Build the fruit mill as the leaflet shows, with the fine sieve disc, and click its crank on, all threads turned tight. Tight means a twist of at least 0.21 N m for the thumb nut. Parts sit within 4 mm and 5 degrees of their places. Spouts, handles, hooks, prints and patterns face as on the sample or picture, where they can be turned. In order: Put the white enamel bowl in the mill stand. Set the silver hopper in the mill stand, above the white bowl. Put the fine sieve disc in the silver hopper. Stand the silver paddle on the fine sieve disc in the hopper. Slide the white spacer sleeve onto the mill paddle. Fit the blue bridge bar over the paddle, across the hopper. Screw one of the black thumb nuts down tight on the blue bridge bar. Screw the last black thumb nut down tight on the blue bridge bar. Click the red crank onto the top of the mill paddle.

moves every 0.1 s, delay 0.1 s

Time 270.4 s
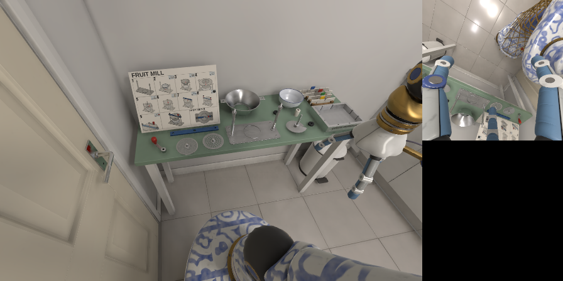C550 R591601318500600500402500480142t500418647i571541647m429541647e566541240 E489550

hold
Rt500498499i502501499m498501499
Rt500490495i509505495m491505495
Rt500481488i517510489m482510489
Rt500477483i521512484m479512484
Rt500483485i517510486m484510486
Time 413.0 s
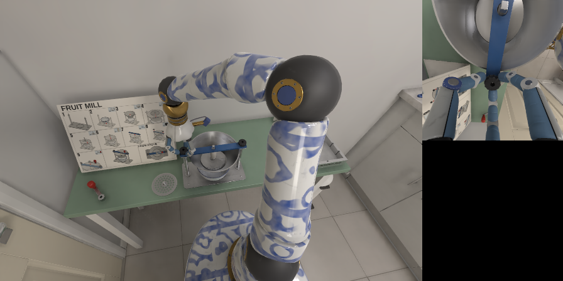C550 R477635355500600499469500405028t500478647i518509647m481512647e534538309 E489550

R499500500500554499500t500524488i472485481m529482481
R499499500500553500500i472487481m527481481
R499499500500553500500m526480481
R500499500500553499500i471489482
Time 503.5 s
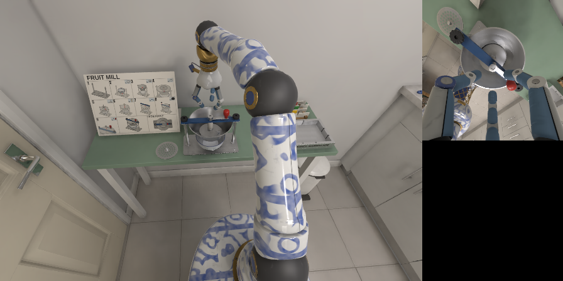C550 R501614401502600501596498528051t500466646i529516647m472516647e530552325 E495550

R500472499t500486500i513507500m487508500
R501486500
R501496500
hold
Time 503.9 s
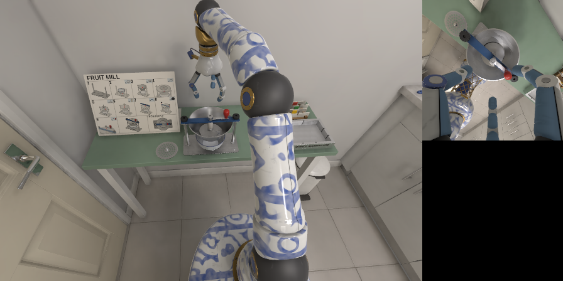C550 R501604400502600501596498528082t500451647i542524647m458525647e528553325 E495550

R500500500
hold
hold
hold
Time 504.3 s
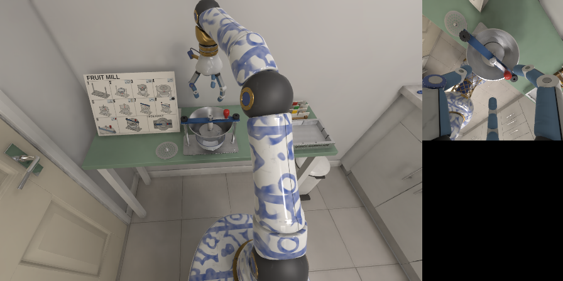C550 R501604400502600501596498528084t500450647i543525647m457525647e528553325 E495550

hold
hold
hold
hold
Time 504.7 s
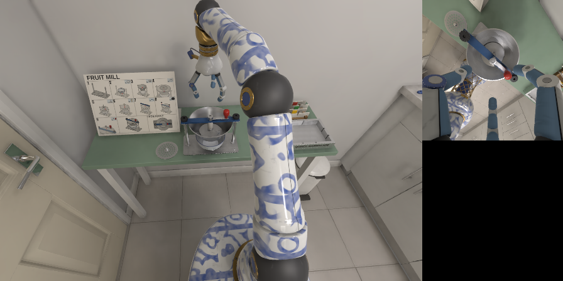C550 R501604400502600501596498528084t500450647i543525647m457525647e528553325 E495550

done
